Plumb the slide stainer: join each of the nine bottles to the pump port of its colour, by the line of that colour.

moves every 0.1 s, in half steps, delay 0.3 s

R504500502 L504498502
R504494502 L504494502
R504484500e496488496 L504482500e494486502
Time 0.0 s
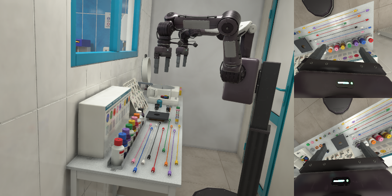C513 R562532642500600500450500413110e637466666 L522534544500600500450500413110e596467525

R504470500e496470498 L504468500e494470500
R504458502e496460496 L504456502e494458502
R504448502e497458490 L504448502e497454510
R504446500e497458486 L504446502e497454512
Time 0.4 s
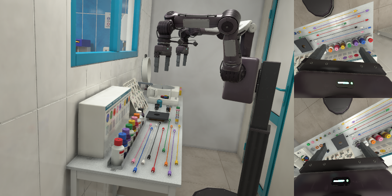C513 R562529641500600500450500413110e637465665 L522531544500600500450500413110e596466525

R504454500e496460492 L504454500e494458506
R504458502e496462494 L502456500e494460502
R504460502e496462496 L502458500e494460502
R504458500e496462496 L504458502e494460502
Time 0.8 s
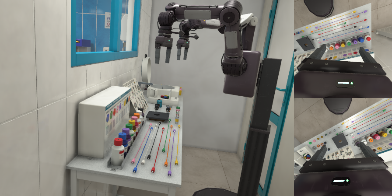C513 R562518642500600500450500413110e637455664 L522520544500600500450500413110e596456526

R504460500e494462498 L504458502e494460502
R504460502e494462498 L504458502e494460502
R506462502e494462498 L504460500e494460500
R504470500e492464504 L504468500e494464494
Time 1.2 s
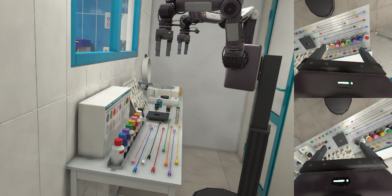C513 R562509641500600500450500413110e637446664 L522511544500600500450500413110e596447526

R504484500e492478504 L504482502e494480496
hold
hold
hold
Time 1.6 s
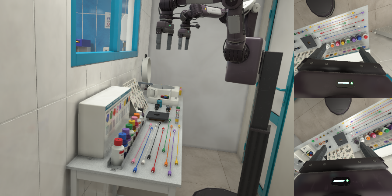C513 R562502641500600500450500413110e637437665 L522504544500600500450500413110e596438525

hold
hold
B500502502
L504498500 B502508506
B503517512
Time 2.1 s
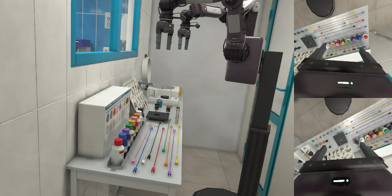C513 R562502642500600500450500413110e637437666 L522504544500600500450500413110e596437524

B505525519
B506533525
B507539529
B507544532
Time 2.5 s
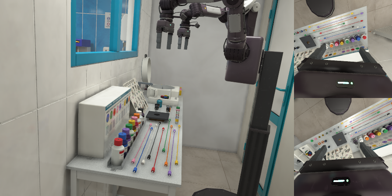C513 R560502638500600500451500413110e633437662 L522503540500600500452500413110e595437521

B508548536
B508551538
B508552539
B508552539
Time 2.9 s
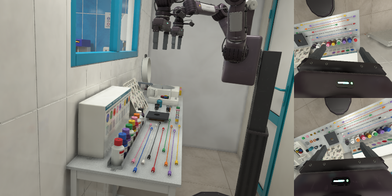C513 R545502615500600500459500409110e617437646 L515504514500600500459500409110e591437502

B509551539
B508548536
B507544533
B506539529
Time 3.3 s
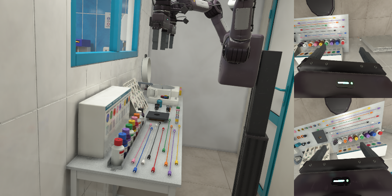C513 R529502578500600500472500404110e593436616 L513504474500600500472500404110e589437469

B506533525
B505525520
B504518514
B502510507
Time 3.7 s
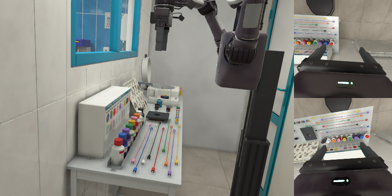C513 R520502552500600501481501402110e584436600 L514504447500600500481500402110e590437452

hold
hold
hold
hold
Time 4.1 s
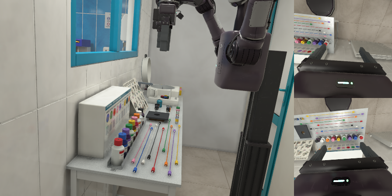C513 R517502539500600501485501401110e578436590 L515504434500600500485500401110e591437443

hold
hold
L502500500
hold
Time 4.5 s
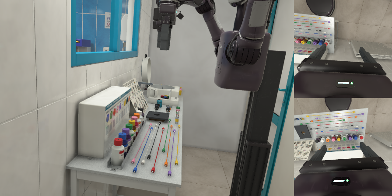C513 R517502541500600500485500401110e578436589 L515503435500600500485500401110e591437443

hold
hold
L504498502
L504502496
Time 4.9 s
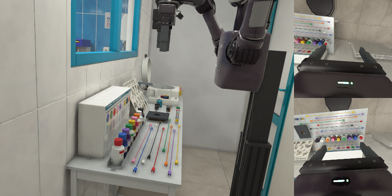C513 R517502539500600500485501401110e578437589 L515504434500600500485500401110e591437443

L507506490502500500500
L513508483504502502500
R504500502 L517510479504502504500
L523516475506502504500
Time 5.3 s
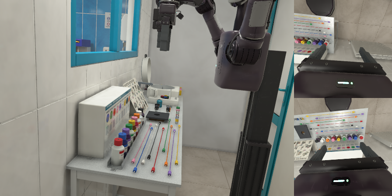C513 R517502540500600500485500401110e578436589 L515504434500600500485500401110e591437442

L526524470506502504500
L526532468508504504500
L526542470510506503500
L528552472512506503500e519546453
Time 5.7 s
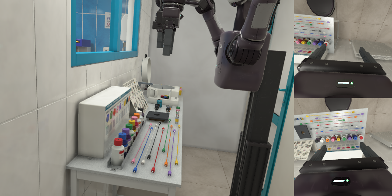C513 R517502539500600500485500401110e578437589 L518507429499600504483504401110e595440438

L529564476514508503500e517558447
L527578484516510501500e513564449
L524590499518510501500e507570452
L519598515520508499500e501578452
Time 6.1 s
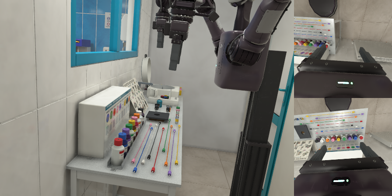C513 R517502539500600500485500401110e578437589 L524517422496599512480511403110e601448429

L514606529520510497500e492584456
L511612545520510495500e480590461
L505612562520512493500e470592468
L502610578520514491500e457592476
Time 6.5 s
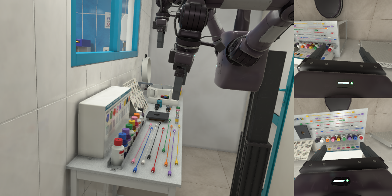C513 R517502539500600500485500401110e578437589 L528536421497596527473525407110e604464418

L503608594517516489500e447596485
L502600608516520491500e442594493
L501590618514526491500
L503580626510530491500
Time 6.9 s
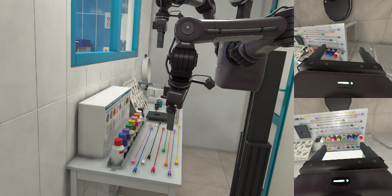C513 R517502539500600500485500401110e578437589 L529562433505591541466540415110e598483411

L509572628506534494500e419570525
L509560626502536496500e414556535
L511548620498540500500e410542543
L516542613494542502500e411534551
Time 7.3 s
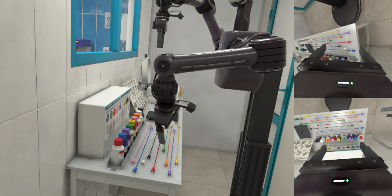C513 R517502539500600500485500401110e578437589 L529583459521585548455552428110e584502412

L518534601490542505500e409522559
L517528587488542507500e412510565
L514524573486544509500e420500569
L511522557483544511500e422488574
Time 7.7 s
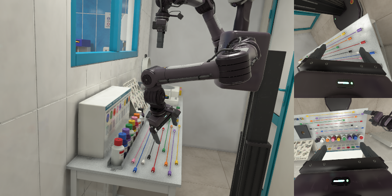C513 R517502539500600500485500401110e578437589 L531595485535585538436552444110e565512420

L506518544481540513500e430482576
L500512532479538517500e440476573
L493508518479538519500e446468575
L486506509477536519500e456464571
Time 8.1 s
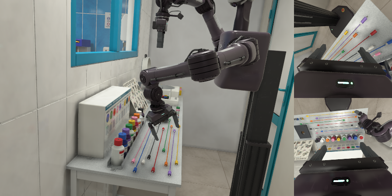C513 R517502539500600500485500401110e578437589 L533601501539591516417542464110e547512435

L482502501477532519500e464464568
L478498495479530517500e470462566
L474494493479528517500e474462564
L473492489481524519500e483468555
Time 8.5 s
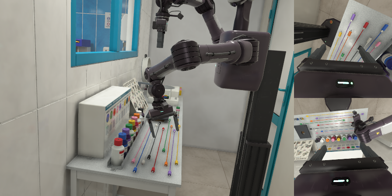C513 R517502539500600500485500401110e578437589 L531604506526596487404524486110e533504455

L473488487483520517500e489472549
L473488489485518515500e491472547
L475490489487516513500e494476538
Re496500496 L479488491489512511500e496480532
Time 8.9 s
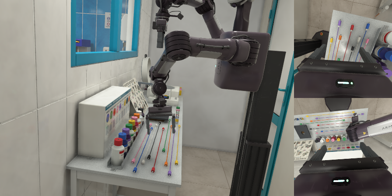C513 R517502539500600500485500401110e578437589 L525603504510595471401511502110e530497464

L486490493490508509500e497488524
L490492497494506506500e497494520
L496496498e499500512
hold
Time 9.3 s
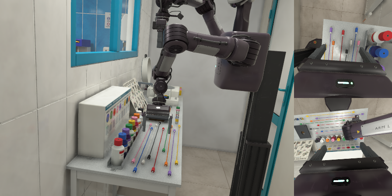C513 R517502539500600500485500401110e578437588 L519601501497592461401503513110e529492472

hold
hold
L504498502
R504506508500498500460 L502498502500500500460
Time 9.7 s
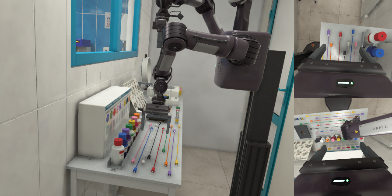C513 R517502539500600500485500401110e578437589 L517600501494591458401500516110e528490474

R503524524502492498460 L498500504498500502460e499496512
R504546542504484496460 L494502506498500502460e499492516
R505566558506476496500 L490502509500502502500
R506578566506470494460 L486502509
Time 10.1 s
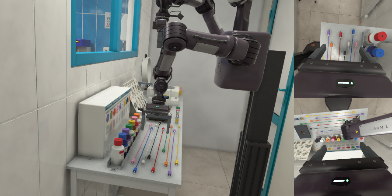C513 R517503540500600500485500401110e578437589 L518600500494591459401500516110e528490474

R506580568506468494460 L484504509500500504460
R506582566508468494460e480514533 L482508507500500504460
R508582566508470494460e483514523 L482510507500500504460
R508580566508470494500 L480510507500500506468
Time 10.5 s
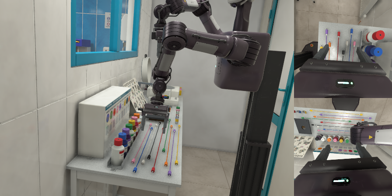C513 R517516551504600505503504400077e574440599 L515601502492591458401499516084e528490476

R506580566508470492500 L478514509
R506580568508468492500e467536526 L478514509502500504500
R504582568506468494500 L480518507502500506500
R504580566506470494500e470542528 L482520505500502506500
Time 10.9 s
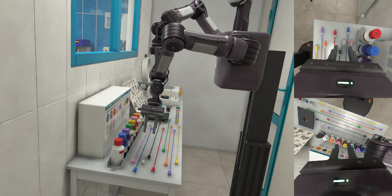C513 R518535565507599511527509404023e570443606 L510603503489590458401496516026e528491479

R506580566508470494500e468548528 L484520505500502506500
R508580566508470494500e468552530 L484520503500500506500
R506580566508468494500e471552526 L486522501500500504500
R506580566508468494500e473556526 L488524501500500504500
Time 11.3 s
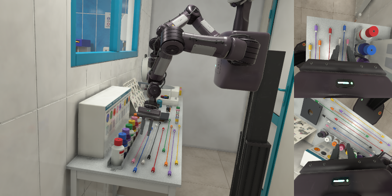C513 R518553580510598518549511414023e564451612 L505607505486590459402492517023e527494481

R506580564508470496500e474564532 L490524501500500506500
R504580566508470496500e478566531 L492526498502500506500e500526502
R504580566508468494500e482566529 L492526498502502506500e500530496
R504582564508468494500e486572529 L494526496e504534496
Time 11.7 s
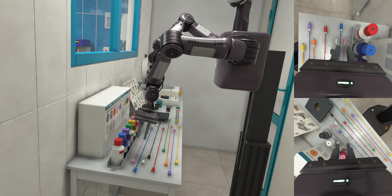C513 R519571595510596526569512429023e558462619 L502612505483590459402489517023e527498483

R503582560508470494500e487572525 L494524496500500504500e502532498
R503584558508470494500e491578525 L496522496e504530498
R501586552506468494500e495584524 L498520496
R501592546506470494500e499592520 L500518496
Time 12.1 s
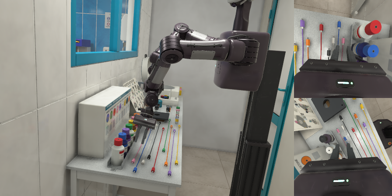C513 R519589609507594533584512448023e555476626 L500618505480589460403485517023e527503483

R498594538508470496500e503598512 L500516498e502510504
R496590530506474496500e504592502 L500512498e502518502
R497574520504484498500e504574498 L500510498e504520498
R497554510e506558498 L500508496e504520494
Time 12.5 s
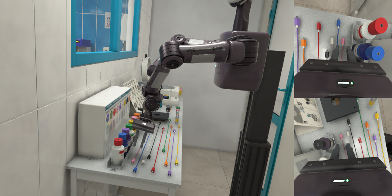C513 R519609621504592539595508469023e554494632 L498623504479589460403484517023e528508482

R498524504
R502504500
hold
hold
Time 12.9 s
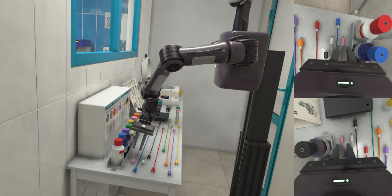C513 R518626626501590543598507482023e555511633 L498626504478589460403484517023e528512482

hold
hold
R502496498 L504498498
hold
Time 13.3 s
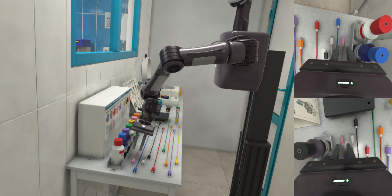C513 R518627626501591542598507482023e555512633 L498626504478589460403484517023e528512481

hold
R504498498
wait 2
R500510504500498498500 L500510492
R501526512 L493526484500500498500
R501536518500500498500e508538496 L491538480e508536496
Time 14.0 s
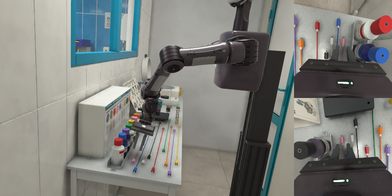C513 R518627626501591542598507482023e555512633 L498626504478589460403484517023e528512481

R501540518e510542495 L491542480500500498500e510542495
R503536518 L493536482e510536497
R503526512 L495526488e508528500
R502514506 L499516490e506518500
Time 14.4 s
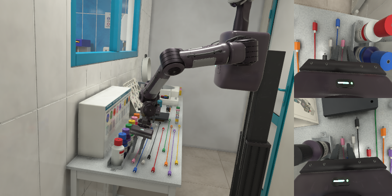C513 R518632628502591542598506483023e556516633 L497631501479589460403485517023e529516480

R504506502e504514496 L500508494e506514498
R502502500e504512498 Le504512498
hold
L502498498
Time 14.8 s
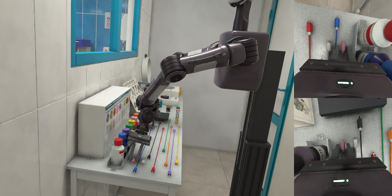C513 R518638632502591542598505483023e557520632 L495638499480589460402486517023e531522479

R502498500500500500477 L502498498500500500477
hold
hold
L502498500
hold
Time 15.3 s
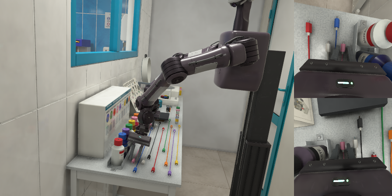C513 R518639631502591542598505483023e558521632 L495638498480589460402486517023e531523478

hold
hold
hold
R506472496 L506474502
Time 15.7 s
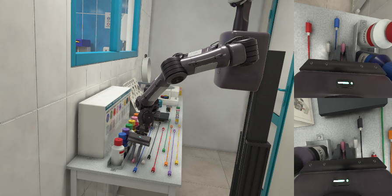C513 R518639632502591542598506483014e558521632 L495638498480589460402486517014e531523479

R509444489496502502500 L512450505502502500500
R515428481487508511500 L518434507504514504500
R521428475479512517500 L526430507504524506500
R518430471473516520500 L529430510506530506500e498444456
R514432469471516520500 L525434515506532506500
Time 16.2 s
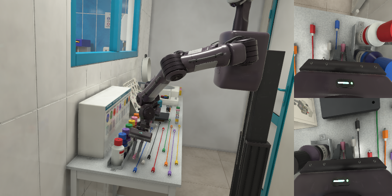C513 R519631630501592540598507481014e559517636 L496631499479590462403485519014e531520476

R508434467473516520500 L519436519506532506500
R502436466473516522500 L515438521506532504500
R498436466473516522500 L511438523506534504500
R496438466473516520500e552480533 L509438526506534506500
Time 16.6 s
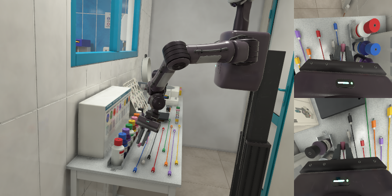C513 R523614623489597519592517466014e574506655 L502615503465590474412479542014e531505463

R494436464473516522500e552482529 L510438528508532506500
R494436462473516522500e552486527 L508438530508532506500
R492440460473516522500 L504440534506532506500
R484444457473516522500 L500442536506532506500e515464477
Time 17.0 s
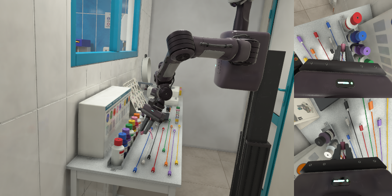C513 R521602616476597504585523452014e583503662 L504603508458590486424474560014e532498457

R477452453473516520500 L496448542508532506500
R471456450473514520500 L491454547508532506500
R467464448473514522500 L483460551506532506500
R461474446473516524500 L479468553506534506500
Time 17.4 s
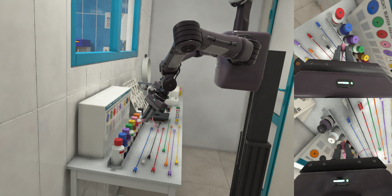C513 R518589608460591489574525438014e594501666 L504590516453588502442468575014e536490450

R457484446473516522500 L473478558508534506500
R455490446473516522500 L469486558508532506500
R453496447473516522500 L467494558508532506500e493502512
R453502447473516522500 L465498556508532508500
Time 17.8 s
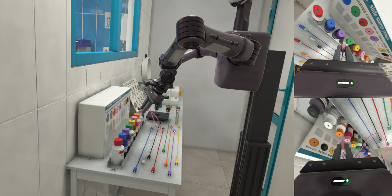C513 R510583596445580477562521425014e597502667 L500582527452586518464462585014e538487448

R453510449473516524500 L463504552508532508500
R455520454473516524500e460546474 L459512546508534506500
R460538466473516522500e462552470 L454520537506534506500
R467554478473514522500e468562466 L451530527506530506500
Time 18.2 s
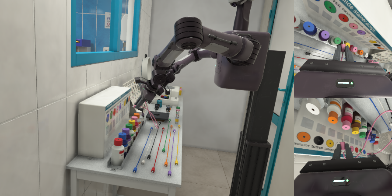C513 R499582585430564469550513414014e592508665 L492581540454582535488455589014e536488450

R479560491481512517500e476560467 L455532517506522504500
R490554499489508511500e480548471 L466530508504514502500
R498532498 L482516501
R502510498498500502500 L498504500
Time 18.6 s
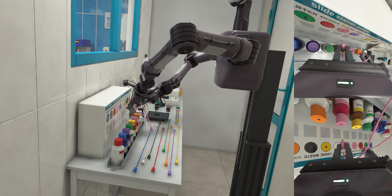C513 R491592578418546467538502408014e585519659 L481587548461578549510451587014e534492454

hold
hold
L502500498
hold
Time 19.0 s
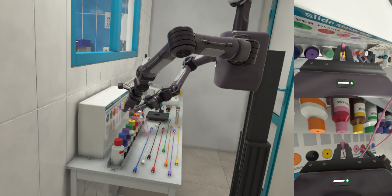C513 R489597578415542468536500407014e582526655 L477590549463577551514450585014e533495456

L500500498
R500500500 L502500498
hold
hold
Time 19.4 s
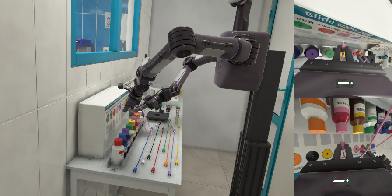C513 R489597578415542467536500407014e582526655 L477590549463578551514450586014e533495456

hold
hold
hold
R504510498 L492498500500502500500
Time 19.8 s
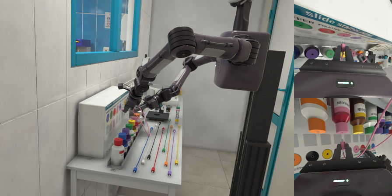C513 R489598578415542467536500407014e582526655 L477590549463578551514450586014e533495456

R504520498 L482496501500502498500
R504520498 L482496501500502498500
R502514500 L486498501
R502512500 L488498503
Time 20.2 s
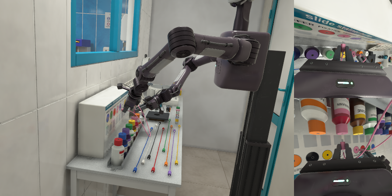C513 R489599578415542467536500407014e582526655 L476590549464578551514450585014e533495456

R504514500500500498500 L488498503
R504520502502500496500 L492498500500498502500
R508532504504500492500 L494500500500498502500
R510544505505500490500 L492500500
